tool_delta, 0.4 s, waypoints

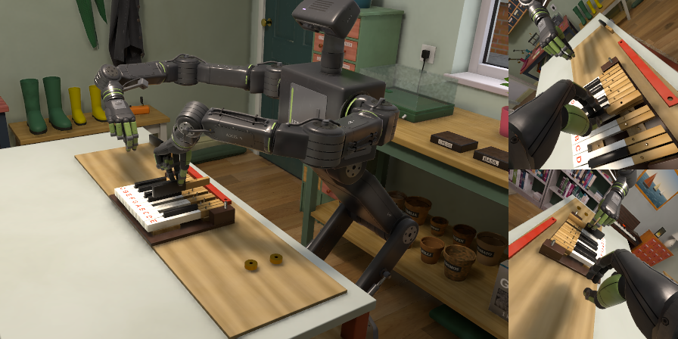R -344 557 1438, 11 98 -18, 46 -21 -87, 15, tips 16 31 124, 24 62 125, 7 62 125, -10 40 66, -21 39 60. L -176 565 1234, -1 100 1, 60 2 -80, 7, tips 16 -36 124, 24 -58 125, 7 -58 125, -10 -42 56, -22 -42 51. Base. Camera 675, 1 40 92, 100 -4 0

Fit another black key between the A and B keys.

R500501500500500500501t500500500i501500501m500501501r500500500l500500500 L500501509500500502493t502486495i499508498m499508496r500500500l500500500 B500500500
